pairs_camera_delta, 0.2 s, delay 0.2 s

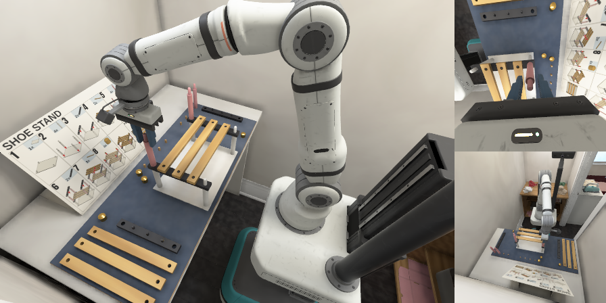R -232 -33 635, -6 67 74, -93 -31 21, 31. Base. Camera 1572, 6 -67 -74

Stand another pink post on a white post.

position x=+7 y=-72 z=-68 | base forward=+0 left=+0 turn_left=+0.0
